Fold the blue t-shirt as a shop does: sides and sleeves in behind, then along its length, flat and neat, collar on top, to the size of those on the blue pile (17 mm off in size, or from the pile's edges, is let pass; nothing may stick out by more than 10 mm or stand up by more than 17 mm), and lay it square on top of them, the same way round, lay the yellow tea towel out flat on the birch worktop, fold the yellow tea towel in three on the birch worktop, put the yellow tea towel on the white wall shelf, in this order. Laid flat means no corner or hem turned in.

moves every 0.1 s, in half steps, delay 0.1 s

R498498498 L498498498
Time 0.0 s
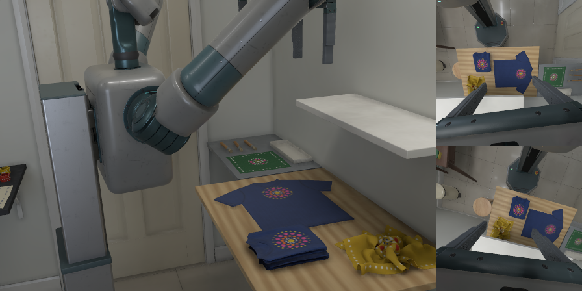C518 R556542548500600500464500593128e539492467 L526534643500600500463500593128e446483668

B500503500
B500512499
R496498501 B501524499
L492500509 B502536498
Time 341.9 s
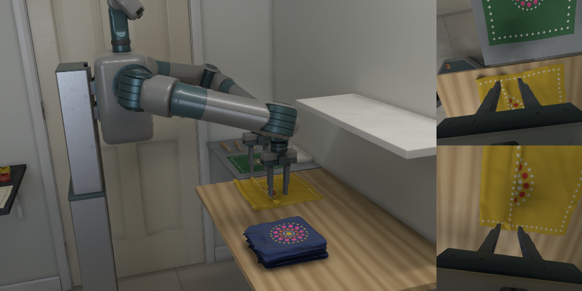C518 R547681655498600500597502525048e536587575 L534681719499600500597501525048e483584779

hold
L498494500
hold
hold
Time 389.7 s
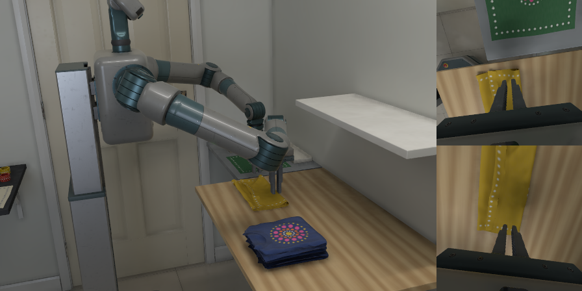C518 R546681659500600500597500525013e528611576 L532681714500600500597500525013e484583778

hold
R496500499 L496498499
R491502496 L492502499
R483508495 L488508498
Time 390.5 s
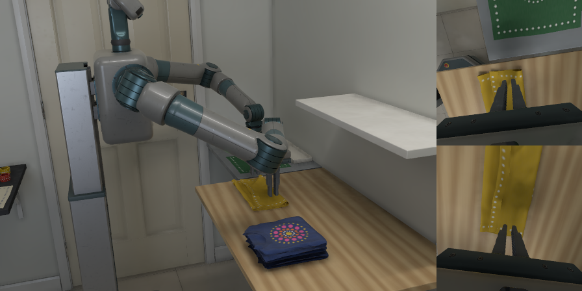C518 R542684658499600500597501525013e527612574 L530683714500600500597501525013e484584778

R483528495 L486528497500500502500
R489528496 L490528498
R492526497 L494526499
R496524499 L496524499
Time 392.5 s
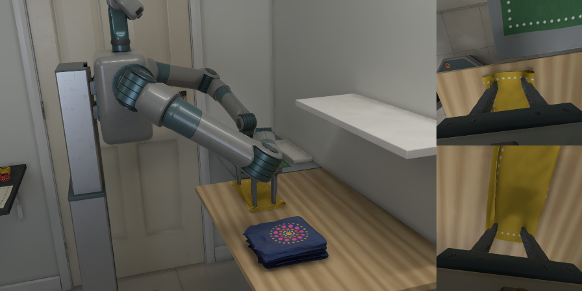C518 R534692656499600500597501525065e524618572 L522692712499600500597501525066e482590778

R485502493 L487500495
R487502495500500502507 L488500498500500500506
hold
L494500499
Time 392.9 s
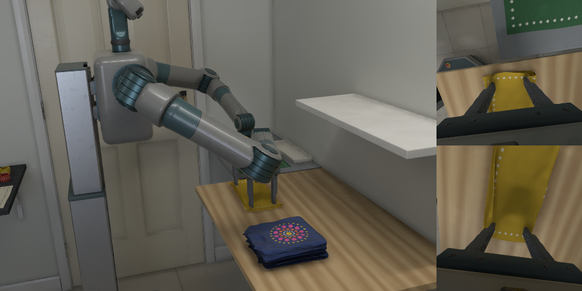C518 R532692655499600500597501525079e523618571 L520692712499600500597501525079e481590779

hold
R494502497
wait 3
L498500500500500502500
R496500499497500504500 L498498500499500504500
R496500499497500506500 L498498500499500506500
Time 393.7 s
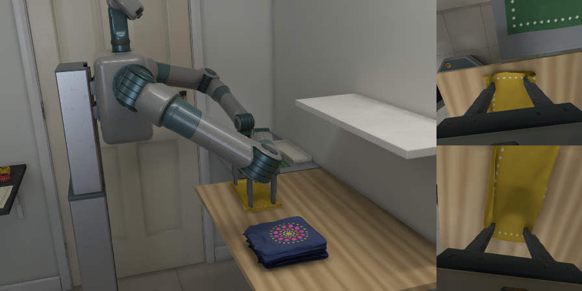C518 R532692655499600500597501525079e523618571 L520692712499600500597501525079e481590779

R496500499499500506507 L496498499499500506507
R492500497 L492498499
R489500496500500502509 L489498496500500502512
R485502495 L487500495
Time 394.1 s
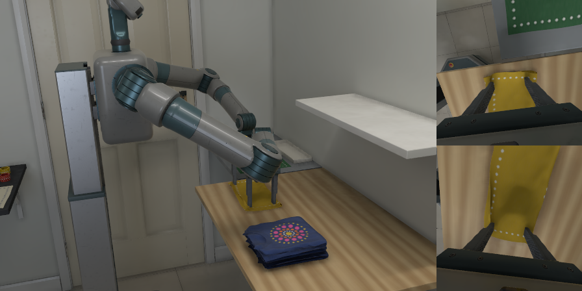C518 R531691655497600500597503525086e523618571 L520691712496600499597504525086e481590779

R485502495500500502507 L487500495500500500507
R485502495 L486500497
R487502495500500502506 L488500498500500500506e502496498
R489502496 L488500498
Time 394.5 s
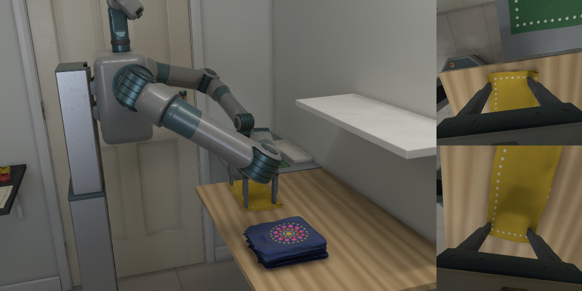C518 R530691655497600500597503525100e523618571 L518691711497600499597504525100e481590779

R489502496500500502505 L491500496500500502505
hold
L494500497
R494502499
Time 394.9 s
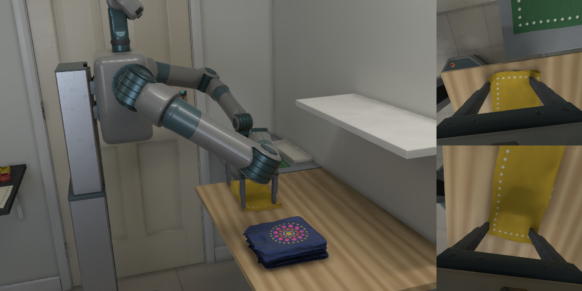C518 R528691654497600500597503525111e523618570 L516691711496600499597504525111e481590779

R494502499498500502497
R494502499498500502509
hold
hold
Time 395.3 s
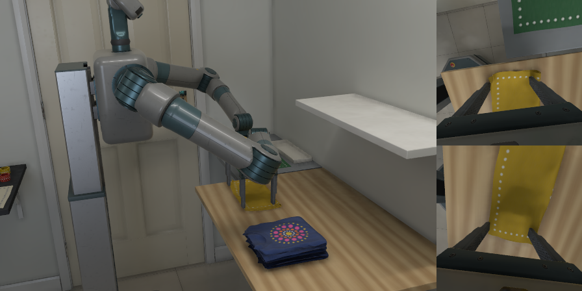C518 R528691654497600499597503525110e523618570 L516691711496600499597504525111e481590779

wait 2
R498496498 L496494499500500500500
R498490498 L496490499
R498482498502500500500 L498482500500500498500
R498476500502500498497 L498474500500500498497
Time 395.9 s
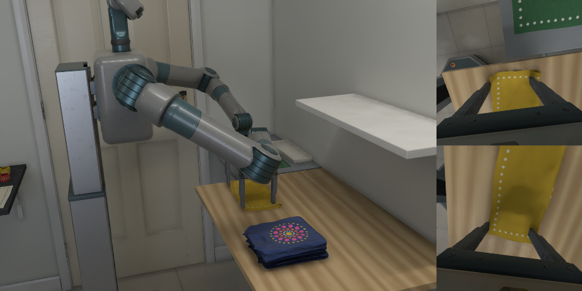C518 R528691654496600499597504525110e523618570 L516691711496600499597504525111e481589779

R498468500501500496496 L498468500501500496500
R496464499501500496492 L498464500501500496492
R494460497 L496460499
R491458494500500498491 L492458501500500498491
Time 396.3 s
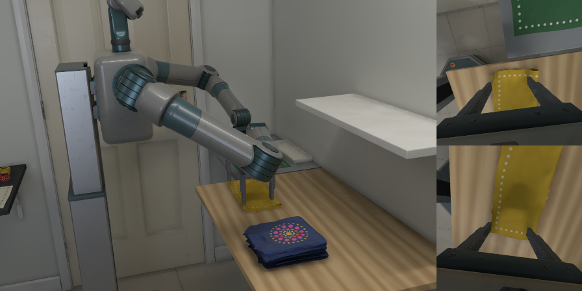C518 R528686654498600500597502525099e524616570 L516686711499600500597501525100e480587781

R487458492 L486458499
R481460490500500498490 L482458501500500498490
R479466490 L477464502
R477472490500500498487 L475472502500500498487
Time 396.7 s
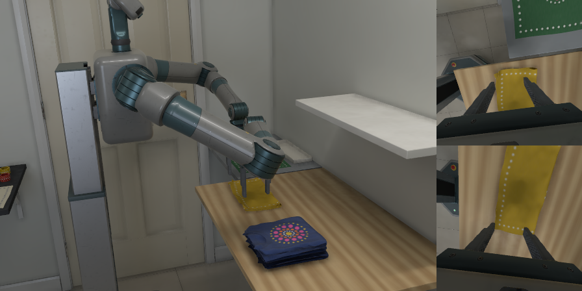C518 R526679653499600500597501525080e525614568 L514679711500600500597500525081e480583783

R476480489 L475480502
R474484487500500500492 L475486502500500500492
R476490487 L477490502
R479494490 L480494500
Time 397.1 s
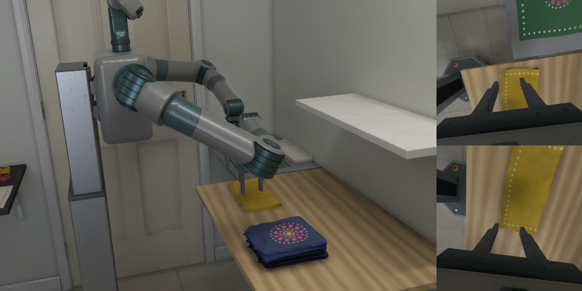C518 R522676651500600500597500525060e525613566 L510676711500600500597500525060e478581785

R485496493
hold
hold
R498500500
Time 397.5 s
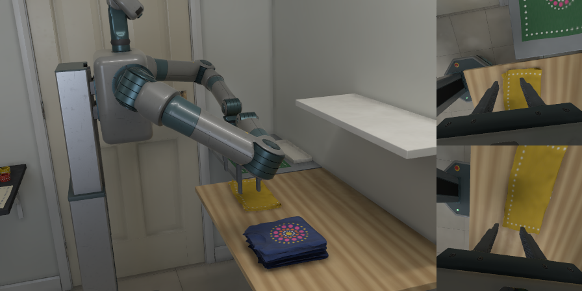C518 R520675650500600500597500525060e524613565 L508675711500600500597500525060e477581786

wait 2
R498500500 L496500497
R496504499500500498497 L496504497500500498496
R496508499 L495510495
R494514501501500496496 L495514495503500496494
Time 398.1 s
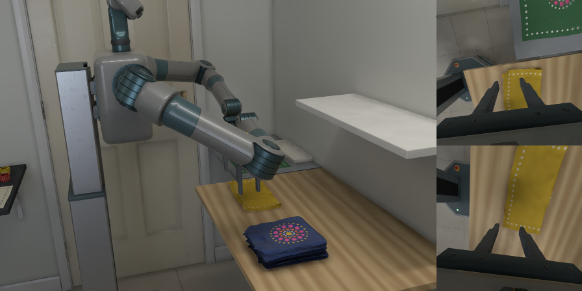C518 R520676650500600500597500525057e524613565 L508676711500600500597500525056e477581786

R494518501 L495518493
R492522501501500496495 L495522493501500496495e506512491
R492526499501500494500 L496526491501500496500
R492528499501500494496 L496528491501500494497
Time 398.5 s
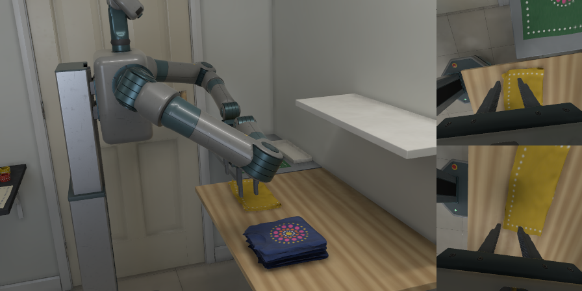C518 R519679650502600501597498525048e523615565 L508679710502600501597498525047e477583785

R494530499503500494500 L495530493501500494500
R496532499503500494500 L496532497501500494500
R498532500 L496532499
R498532500 L498532500
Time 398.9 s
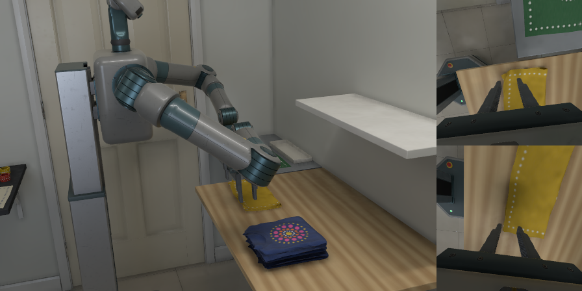C518 R518685650505600502597495525044e521618565 L507684709505600501597495525044e478587784

R498530500 L498530500500500498500
R498528500 L498528500
R498524500 L498524500
R498520500 L500518500
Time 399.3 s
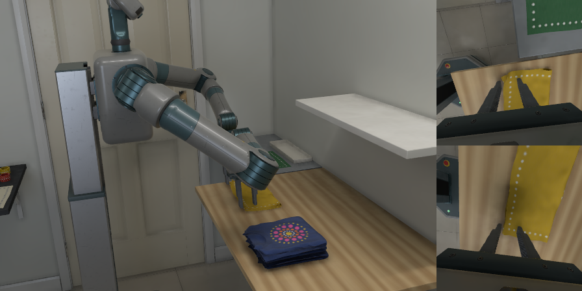C518 R518690650506600502597494525044e520620564 L507690709506600502597494525044e477591783

R498514500 L498514500
R498510500 L498510500
hold
hold
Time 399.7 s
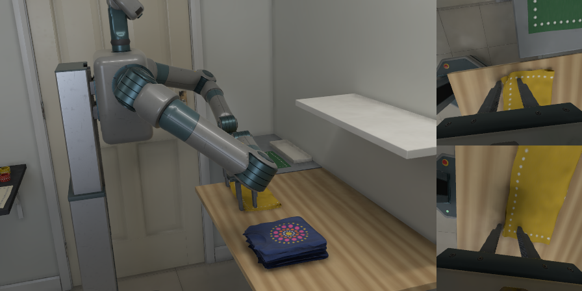C518 R518692650506600502597494525043e519622564 L507692709506600502597494525044e477592782

hold
R502504500500500500496 L502502500500500500495
R504504501500500500493 L504500501500500500491
R506502501 L506500501
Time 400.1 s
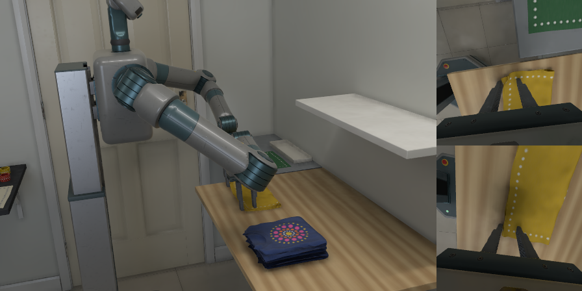C518 R518692650506600502597493525036e519622565 L507692710506600502597493525035e477592782

R506502501500500500495 L506500501500500500496
R506502501 L508500501
R506502501500500500496 L506500501500500500495
R506502501 L506500501
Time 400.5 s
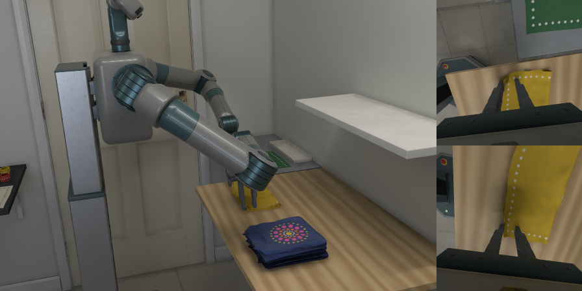C518 R520692651506600502597493525028e519621565 L509692710506600502597493525027e477592782

R506502501500500502495 L506500501500500500496
R506502501 L506500501
R506502499 L506500501500500500497
hold
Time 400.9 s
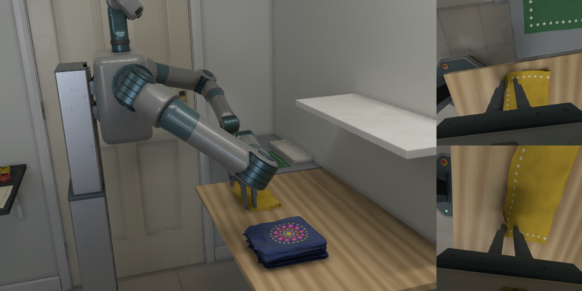C518 R520692651506600502597494525023e520621565 L510692710506600502597493525021e478592782

R502504498
hold
R500504498500500500496 L500502500500500500497
hold
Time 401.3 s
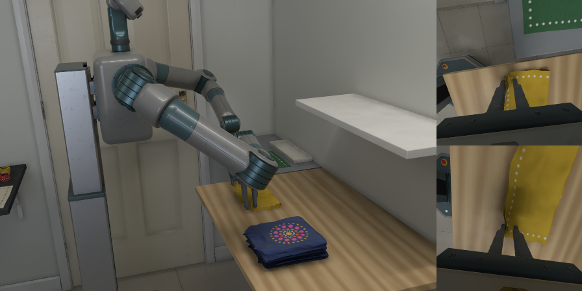C518 R521692651506600502597494525023e520621565 L510692710506600502597494525018e478592782

R500504498 L500500500
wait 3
R504504499500500500494 L504502501500500500496
R506502499500500500490 L508502501500500500491
R506502499500500500491 L508500501500500500491
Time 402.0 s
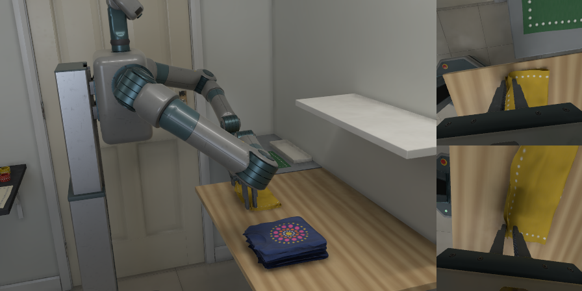C518 R521692651506600502597494525018e520621565 L510692710506600502597494525018e478592782

R502504498500500500495 L504500503500500500495
R500502498500500500495 L502498502
R498502498 L500498502
hold
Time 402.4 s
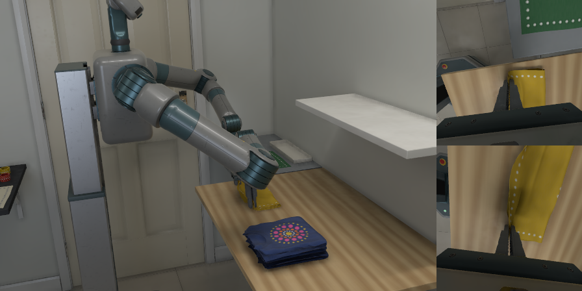C518 R522692652506600502597493525005e520620566 L511692710506600502597494525004e478592782

L500498500
R498502498500500502490 L500498500500500500490
hold
hold
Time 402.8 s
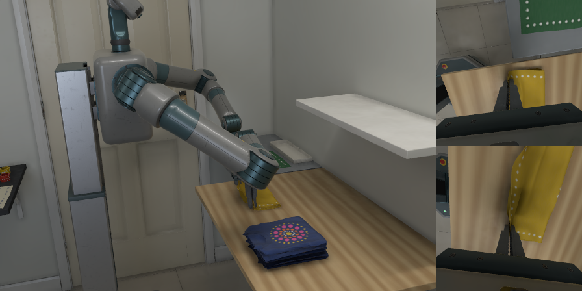C518 R522692652506600502597494525004e520620565 L511692710506600501597494525004e478591782

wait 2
R500494498 L500492502
R502486498498500498500 L502482502502500498500
R506474499 L504472503
R508466499501500496500 L506464501503498496500
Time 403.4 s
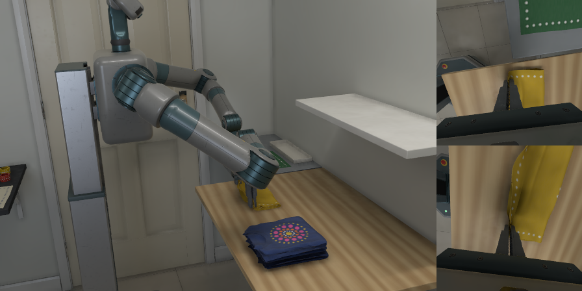C518 R523691652506600502597494525004e520620566 L512691710506600501597494525004e478591782

R512456500501500496500 L510458502501498496500e508470501
R514452501501500494500 L511452504501500496500
R522448504 L519448506501500496500
R525446507501500494500 L523446508503500494500
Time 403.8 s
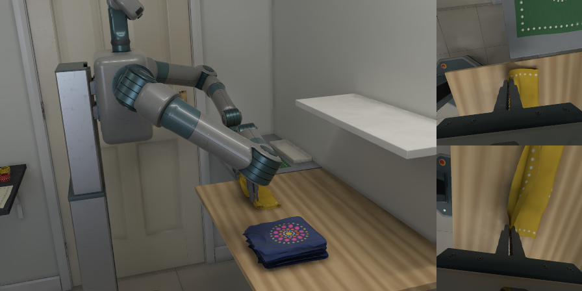C518 R525685652508600503596491525004e522617565 L513684711508600502596491525004e478586783

R533442508 L529442509503500494500
R537440509501500494500 L531440510503500494500
R535438507501500494500 L531438508501500494500
R535438507 L527438507501500494500
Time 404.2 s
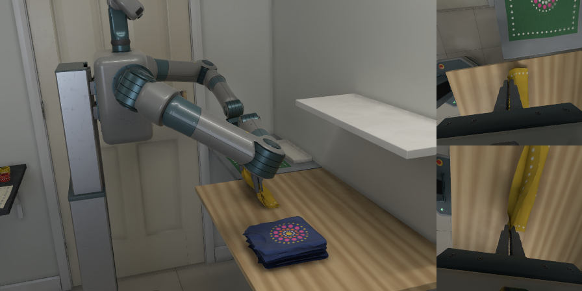C518 R530675653511599503596489525004e525612566 L518675712511599503596488525004e479580784

R529438505501502494500 L523438506
R528438505 L519440506503500496500
R523442506501500496500 L517442505503500496500
R521444506501500496500 L513446505503500496500
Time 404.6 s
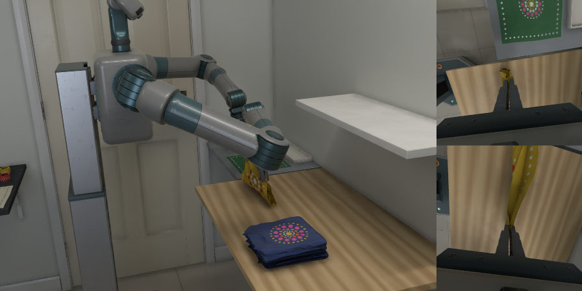C518 R535665655514599504596486524004e528606567 L523665713514599503596486525004e479574785

R516450503 L509450504
R512454502501500496500 L508454503503500496500e502470500
R510462502 L504462503e502472500
R508470501 L502470500
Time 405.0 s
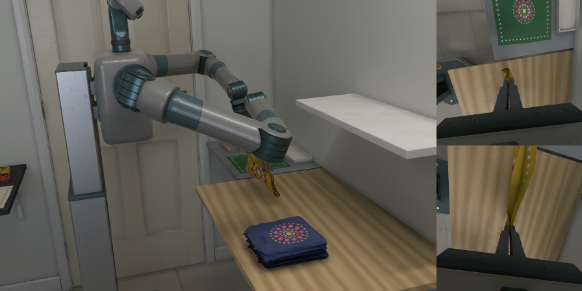C518 R539657656515599505596484524004e531602568 L525657714516599504596484525004e479569786

R504482499 L500482500
hold
hold
hold
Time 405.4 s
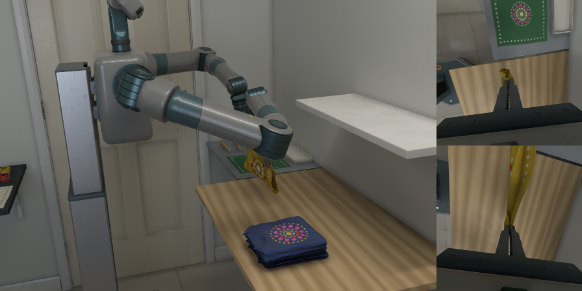C518 R540653656516599505595483525004e531599569 L526653714517599505595483525004e479566785

hold
hold
hold
hold
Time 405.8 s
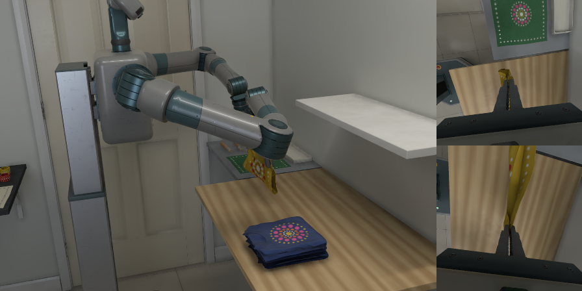C518 R540653656516599505595483525004e531599569 L526653714516599505595483525004e479566786

hold
hold
hold
hold
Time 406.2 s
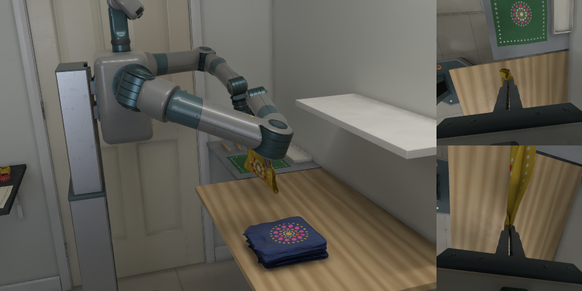C518 R540653656516599505595483525004e531599569 L526653714516599504595483525004e479566786

hold
hold
hold
hold
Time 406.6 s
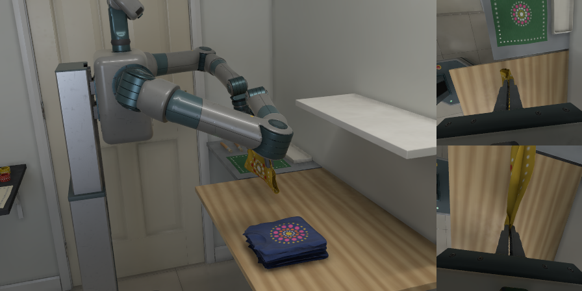C518 R540653656516599505595483525004e531599569 L526653714516599504595483525004e479566786

hold
hold
hold
hold
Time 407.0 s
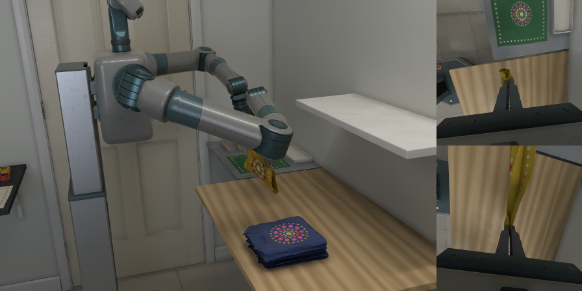C518 R540653656516599505595483525004e531599569 L526653714516599504595483525004e479566785

hold
R498486498498500498500 L498486500500500498500
R500474498 L498474500
R500458498501500496500 L500460502501500496500
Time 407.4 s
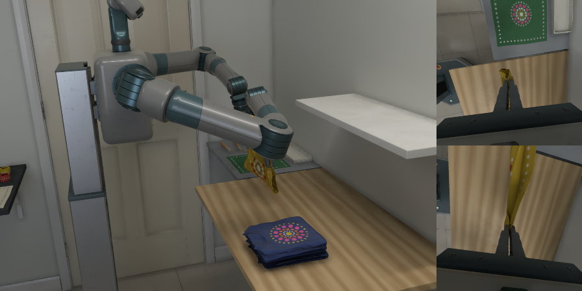C518 R540652656516599505595483525004e531599569 L526652714517598504595483525004e479566786

R500448498501500496500 L500450502
R502440498501500494500e516450501 L500440500503500494500
R503432496501500494500e518432499 L500430500
R505422497501500494500e519426497 L500422500503500494500
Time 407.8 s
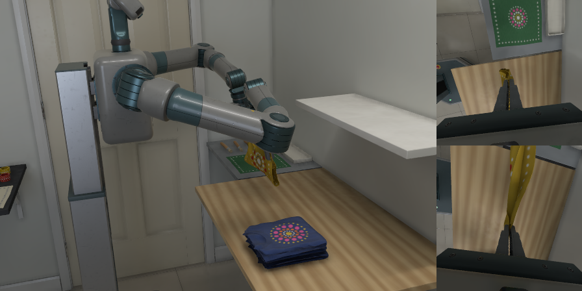C518 R541644656519598505595480525004e533595569 L526644714519598505595480525004e478562786

R503414496501500494500e518414501 L504414501501500494500
R505406497501500494500e516406499 L502406500503500494500
R505400497501502494500e514404501 L502400500503500492500
R505394497501502492500e509396498 L504394501503500492500e491434496
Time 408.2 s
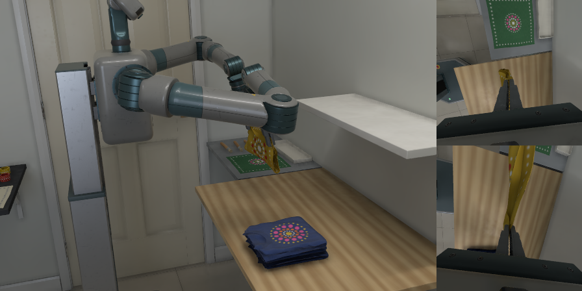C518 R542630656522597506594477525004e536581569 L527630714522597505594477524004e477554787

R505390497501500492500e507398497 L504390501503500492500
R505386495502500490500e501404496 L504386501503500492500
R505384495501500492500e496398497 L504384499504500491500
R505382495501500492500e492396497 L506384499504500491500
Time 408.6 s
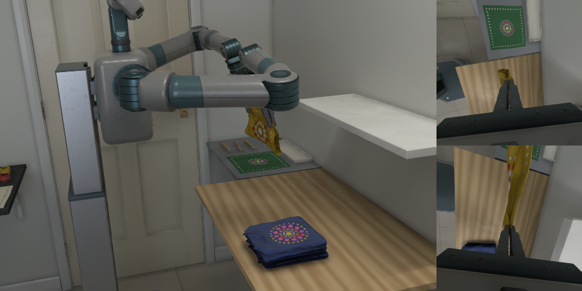C518 R543612655527596508593472524004e537564568 L527612714527596506593472524004e475543787

R507380497502500490500e490402498 L508382499504500491500
R507384497502500490500e488414500 L508384499504498491500
R509386496502502490500e482410497 L508386499504500491500
R511390496501502492500e478406496 L508390499503500492500
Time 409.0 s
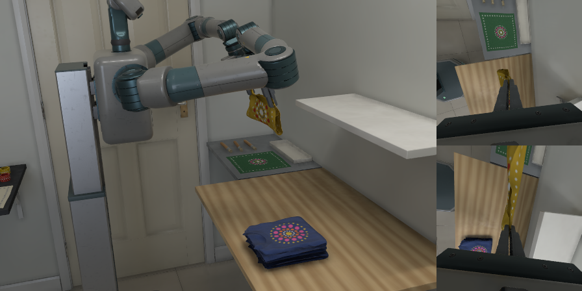C518 R544593655532594509591467524004e536548567 L529593714532594508591467524003e472532786

R513394498501500492500e478416498 L512394500503500492500
R513400498501500492500 L512400502503500492500
R514406499501500492500 L514404503503498492500
R514412499501500492500e481444503 L516412503503498492500
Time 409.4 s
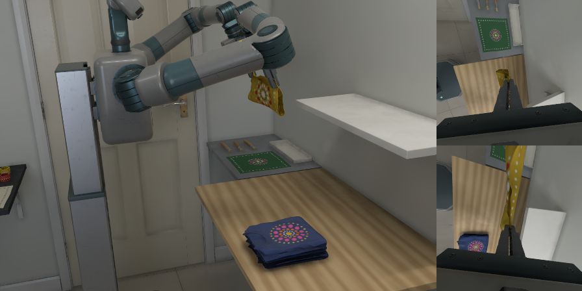C518 R546576655535593510590463523004e532534567 L531576714536593509590463523003e469523783

R516420499501500492500e476436500 L516420503503498492500
R514428499e476440498 L514430503
R512436500501502494500 L512438502503500494500
R510448500 L510448502
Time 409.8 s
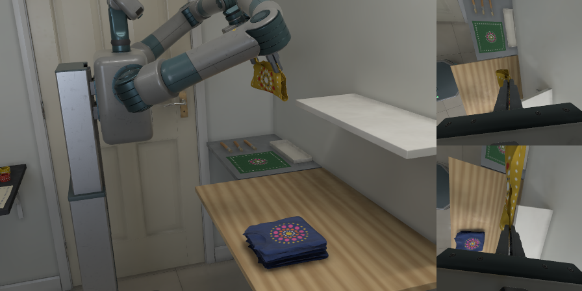C518 R549563655539592511589460523004e529524566 L534563714539592510589460523003e468517781

R508458499499500496500 L509458504503500496500
R506472499501500496500 L506472503
hold
hold
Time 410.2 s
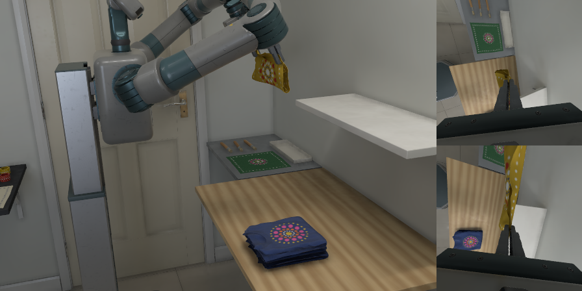C518 R551557656540591511588458523004e527520567 L536557714540591510588458523003e468514779

hold
hold
hold
hold
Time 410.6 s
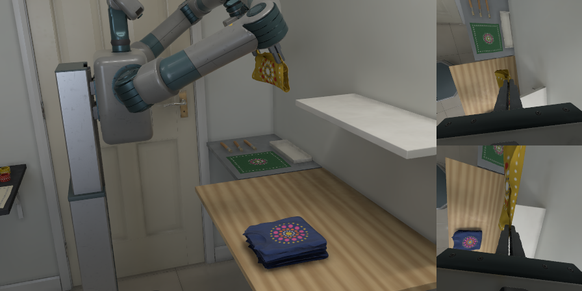C518 R551557656541591512588458522004e527519567 L536556714540591510588458523003e468514779

B500498500
B501491500
B502478500
B504465501
